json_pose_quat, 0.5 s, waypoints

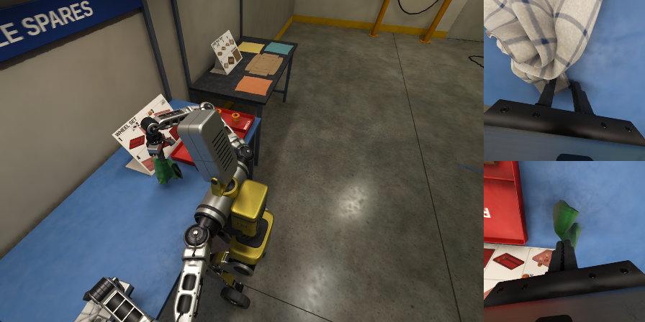R 430 -86 192, 1 0 -100, -33 95 0, 3. L 241 488 14, -1 6 -100, 9 -99 -6, 32. Base. Camera -219 475 1005, 25 -63 -74, -93 -37 0
{"right": {"position": [0.430, -0.086, 0.192], "rotation": [0.005, -0.166, 0.986, -0.001], "gripper": 0.003}, "left": {"position": [0.241, 0.488, 0.014], "rotation": [0.032, -0.998, -0.045, 0.001], "gripper": 0.032}, "base": [0.000, 0.000, 0.000]}

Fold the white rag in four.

{"right": {"gripper": 0.005}, "left": {"position": [0.241, 0.496, 0.013], "rotation": [0.042, -0.998, -0.044, 0.002], "gripper": 0.025}}
